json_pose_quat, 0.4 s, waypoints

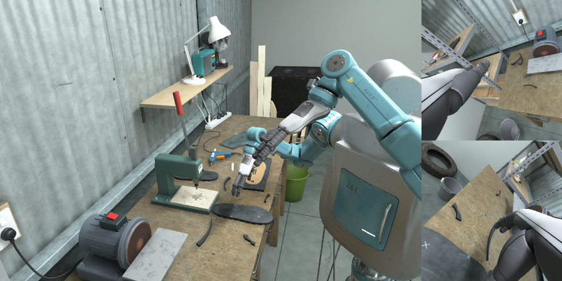R 305 -409 148, 11 -11 -99, 81 59 3, 96, tips 15 -19 118, 21 113 120, 4 115 120. L 410 0 506, 0 0 -100, -100 0 0, 29, tips 56 -104 74, 27 -143 97, 4 -154 102. Camera 835 490 847, -37 -83 -42, -90 42 -5
{"right": {"position": [0.305, -0.409, 0.148], "rotation": [0.076, 0.455, 0.887, -0.023], "gripper": 0.096, "thumb": [0.015, -0.019, 0.118], "index": [0.021, 0.113, 0.120], "middle": [0.004, 0.115, 0.120]}, "left": {"position": [0.410, 0.000, 0.506], "rotation": [0.001, 0.707, -0.707, 0.000], "gripper": 0.029, "thumb": [0.056, -0.104, 0.074], "index": [0.027, -0.143, 0.097], "middle": [0.004, -0.154, 0.102]}}

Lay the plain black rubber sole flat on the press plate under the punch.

{"right": {"position": [0.286, -0.403, 0.065], "rotation": [0.096, 0.381, 0.919, -0.032], "thumb": [0.015, -0.022, 0.118], "index": [0.021, 0.116, 0.118], "middle": [0.004, 0.116, 0.120]}, "left": {"position": [0.410, 0.000, 0.505], "thumb": [0.053, -0.105, 0.074], "index": [0.027, -0.144, 0.097]}}
